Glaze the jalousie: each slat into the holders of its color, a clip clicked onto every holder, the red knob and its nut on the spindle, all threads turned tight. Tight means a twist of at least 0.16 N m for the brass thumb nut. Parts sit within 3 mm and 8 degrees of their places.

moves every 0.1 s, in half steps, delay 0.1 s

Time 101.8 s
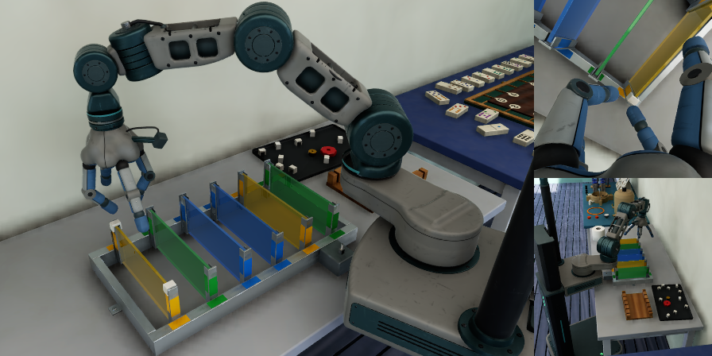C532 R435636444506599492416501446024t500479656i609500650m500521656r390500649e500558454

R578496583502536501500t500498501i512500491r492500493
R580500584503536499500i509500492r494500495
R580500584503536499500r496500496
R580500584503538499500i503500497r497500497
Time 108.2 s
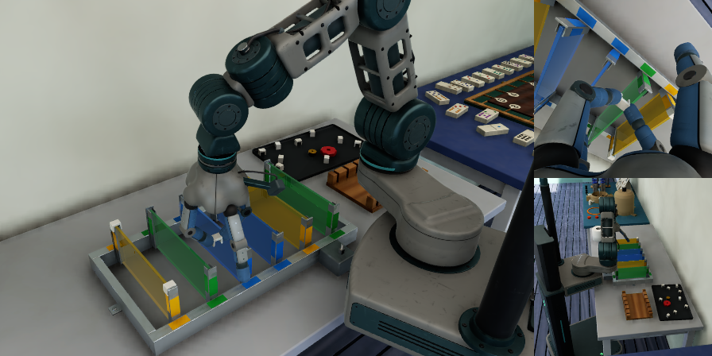C532 R480637416494599509418501443011t500484655i598500656m500514655r401500655e539538445

R491526473501486503500
R497514493499494502500
R500506500
hold
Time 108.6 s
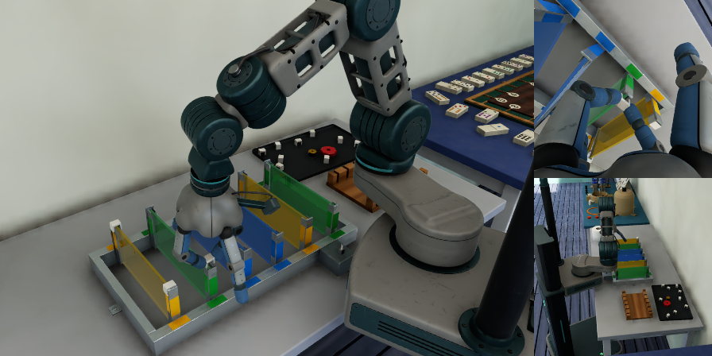C532 R478641410493599509424501436011t500484655i598500656m500514655r401500655e534541440

hold
hold
R500502500
R500506500
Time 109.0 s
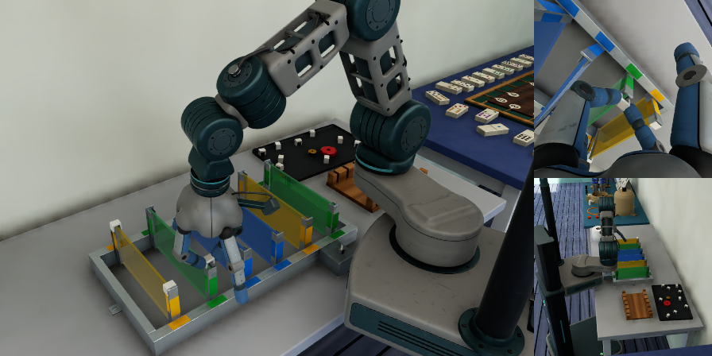C532 R478642410493599509423500436011t500484655i598500656m500514655r401500655e534541440

R500508500498500499500
R502508501
R502508501
R500510500
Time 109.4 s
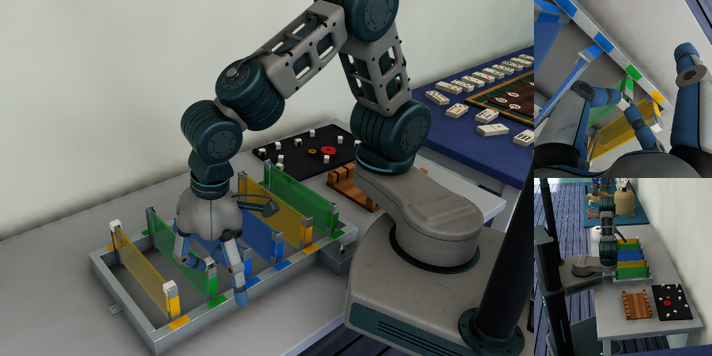C532 R478643410493599508423500436011t500484655i598500656m500514655r401500655e533541440

R500510500
R500510500
R500510500
R500510500
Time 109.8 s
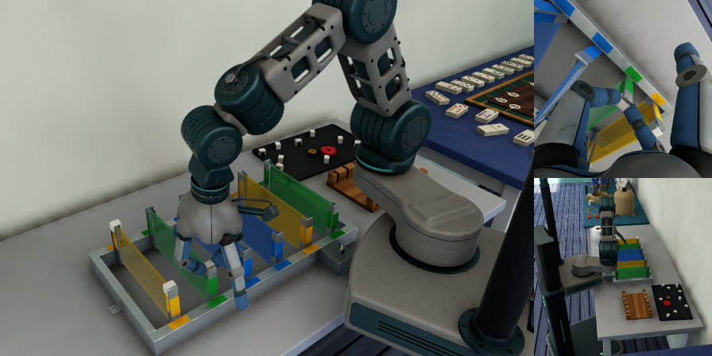C532 R478645410493599508423500436011t500484655i598500656m500514655r401500655e533542439

R500512500
R500514500
R500500500
hold
hold
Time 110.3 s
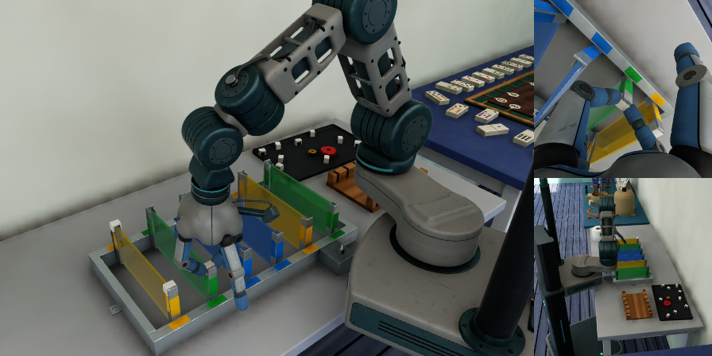C532 R478645410493599508423500436011t500484655i598500656m500514655r401500655e532542439

hold
hold
hold
R501502503502502501500t500522487m500466475
Rt500509495m500485491
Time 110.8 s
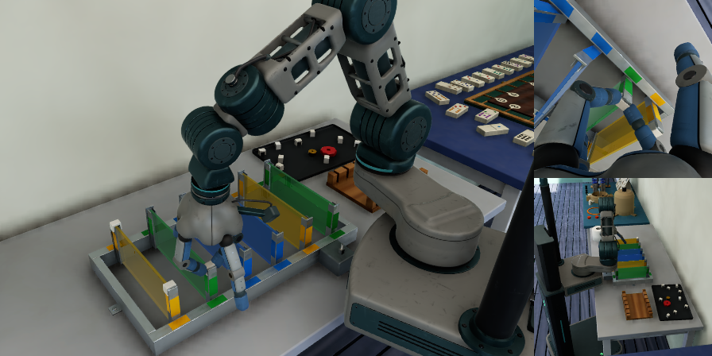C532 R478645410493599508423500436011t500484655i598500656m500514655r401500655e532542439

Rt500499500m500501500
R501496503t500497500m500503500
R501478503t500496500m500504500
R501460503
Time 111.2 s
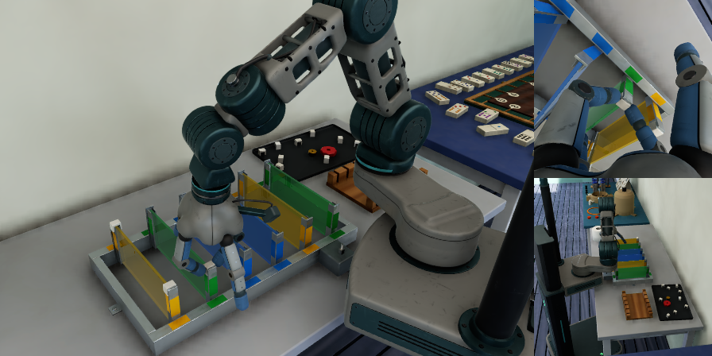C532 R478644410493599509423500436017t500482655i598500656m500518656r401500655e533542439

R502458511t500499500
R505468527500496500500t500495502i526500482m500504502r475500483
R512478555498492499500t500499501i525500483m500498500r477500484
R520482581498490499500t500498502i522500484m500503502r480500485
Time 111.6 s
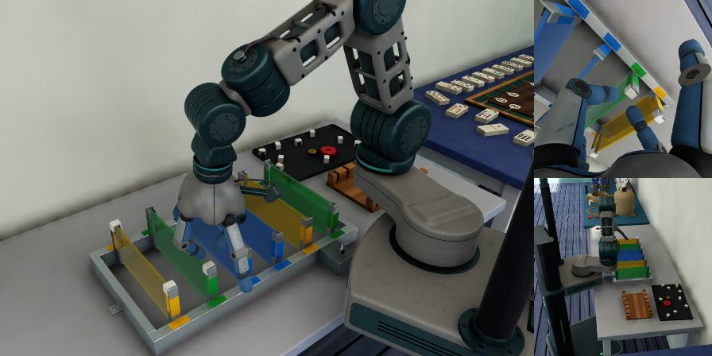C532 R479637414493599509424500435024t500478656i609500649m500521656r389500649e537539442

R524488600498488499500t500503499i507500494m500495498r494500495
R525496606498488499500t500498501i504500497m500503501r496500497
R526500609499488497500t500499501m500503501
R526500609499488497500
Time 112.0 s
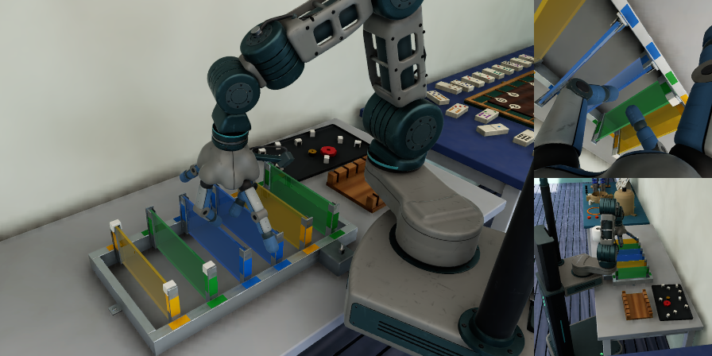C532 R484635435493600506430499429023t500477657i623500639m500520656r377500639e547536453

R526500609499486497500
R526502609499486497500
R526502609499488497500
R524500608498488499500
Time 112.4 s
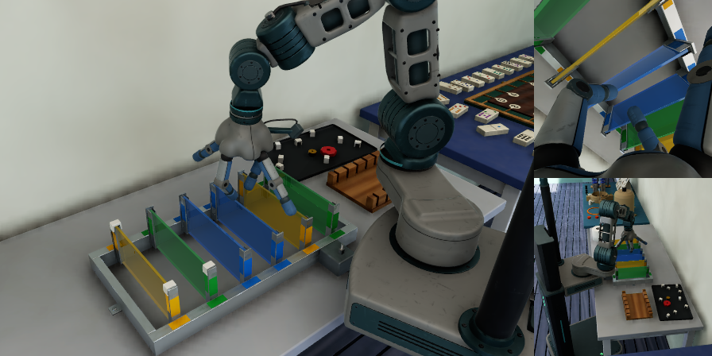C532 R490635458494600504438500422027t500477658i624500638m500523657r376500638e556535461

R524500608500488500500
R526500609501488498500
R526502609499488497500
R526502609499488497500
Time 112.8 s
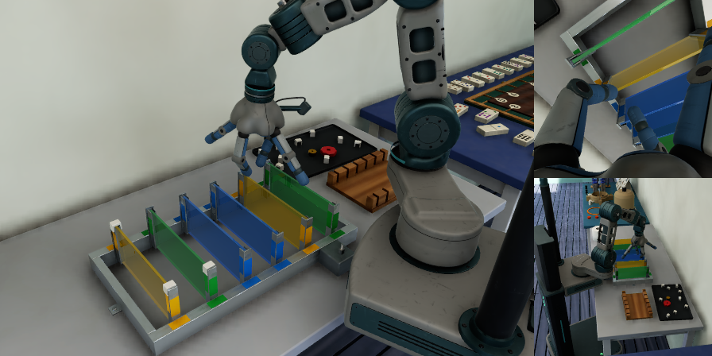C532 R496635481495600503445499416027t500477658i624500638m500523657r376500638e561535466

R526502609501486498500
R524502608501486498500e503516537
R525510606501488498500
R526520604501488498500
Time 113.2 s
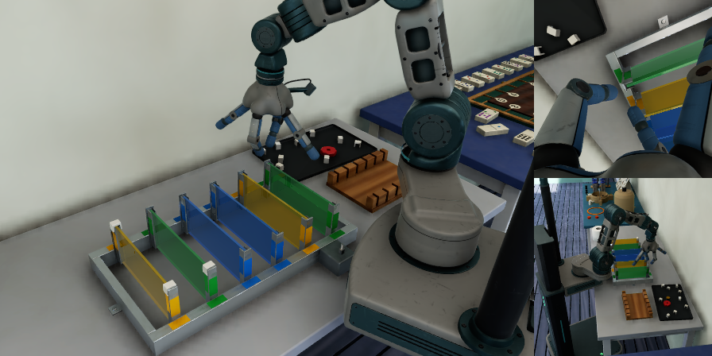C532 R501636504496600501454499411027t500477658i624500638m500523657r376500638e561537473

R524534600499488497500
R522546597499488497500
R521556594501488498500
R520560588501488498500
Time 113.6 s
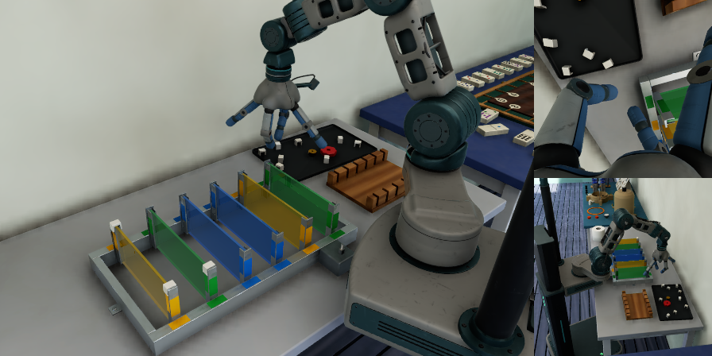C532 R507644526498600500463499407027t500477658i624500638m500523657r376500638e558542484

R518564584501488498500
R517562577503488499500
R512552552503490499500
R505536527
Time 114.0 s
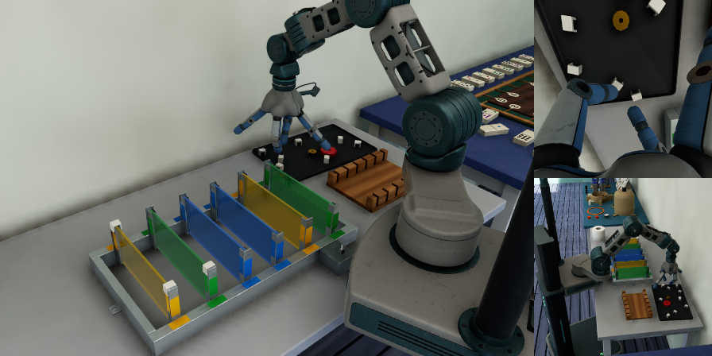C532 R512657543499600499471499404027t500477658i624500638m500523657r376500638e553551497

R499520509502498501500
R498506503
hold
hold
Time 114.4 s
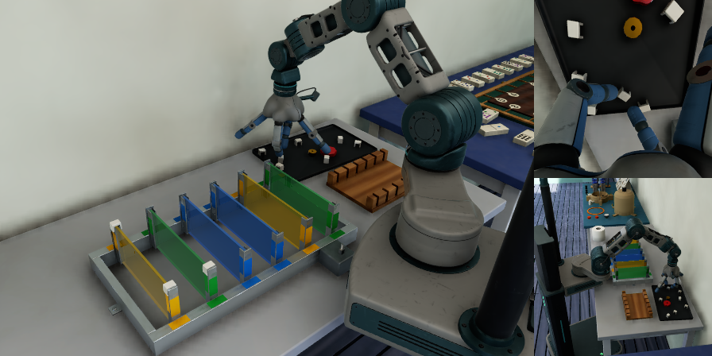C532 R512661545499600500473500404027t500477658i624500638m500523657r376500638e552555500

hold
hold
R501512498499496497500
R501522498499494497500
R500526500
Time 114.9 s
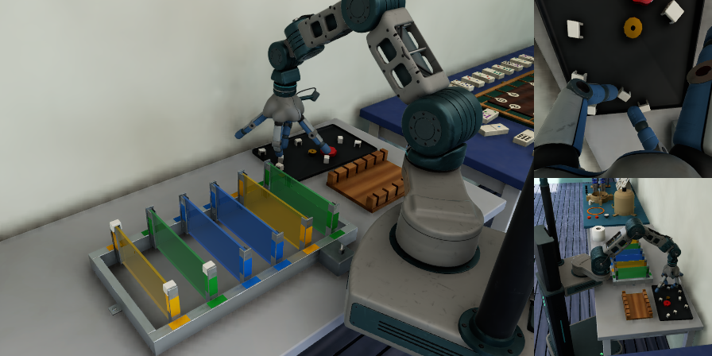C532 R512661545500600500474500404027t500477658i624500638m500523657r376500638e552555501

R501524503t500505500m500496501
R501520506
R502512508t500505500m500495500
Rt500505500m500494500
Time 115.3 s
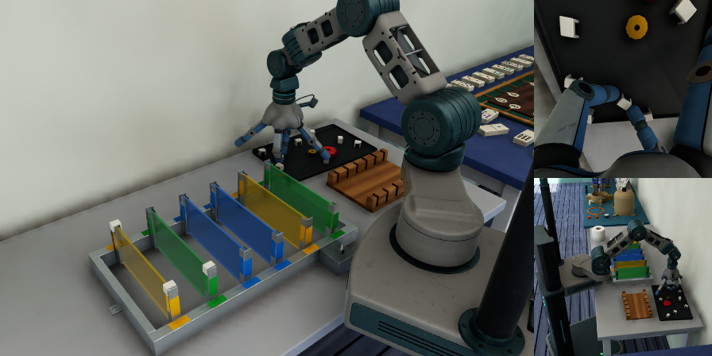C532 R512667545500600500475500403021t500480658i624500638m500520658r376500638e550558502

R501500503t500504498m500494497
Rt500513493i497500503m500480489r503500503
Rt500514492i493500506m500478487r507500506
R500492500t500516491i493500506m500475484r507500506
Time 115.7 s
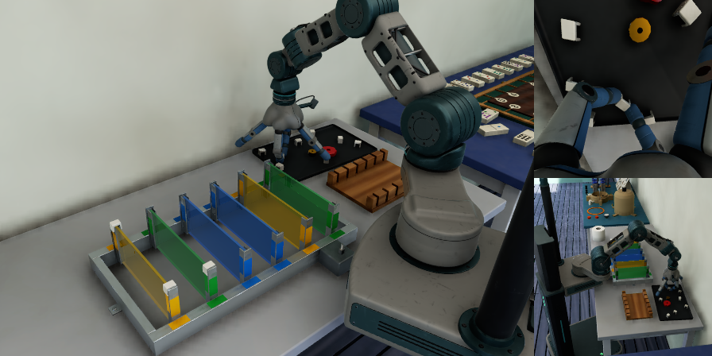C532 R512667546500600500475500403013t500484657i624500638m500516657r376500638e550558503

R500484500t500519488i493500506m500470479r507500506
R500486500t500520488i493500505m500468478r507500505
Rt500521487i493500505m500467477r507500505
Rt500522486i493500505m500465474r507500505
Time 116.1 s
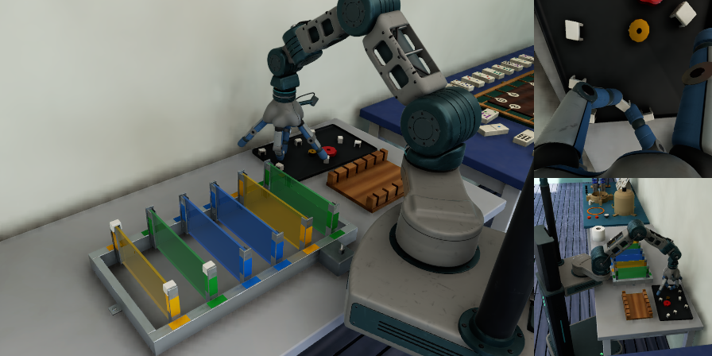C532 R512665546500600500475500403012t500485656i615500646m500516657r384500645e550557502

R500500500i493500505r507500505
R500498500i493500505r507500505
R500486500i496500502r504500503
R500470496i500500499m500464473r501500500
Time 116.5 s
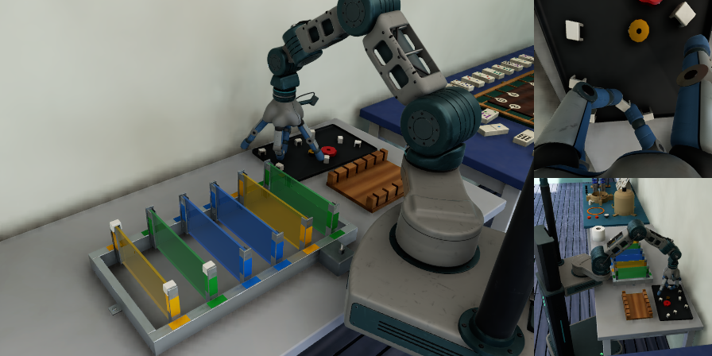C532 R512665546500600500475500403011t500485656i607500652m500516657r393500651e550557502

R497454475500504500500i504500498r497500498
R495444452500510500500i502500499e523464460
R490436434502512501500i497500502r497500498
R489436420501514503500i499500500
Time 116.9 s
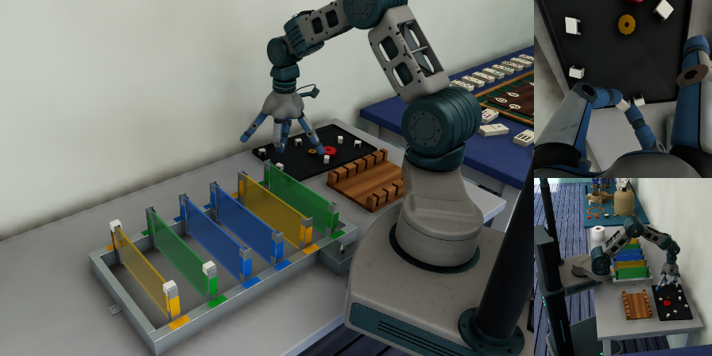C532 R512656541500600500472500404011t500485656i608500651m500516657r392500651e553552497

R486440413499514502500i501500499
R487442409499514502500i500500499
R486446406499514502500i496500502
R486454403499514502500
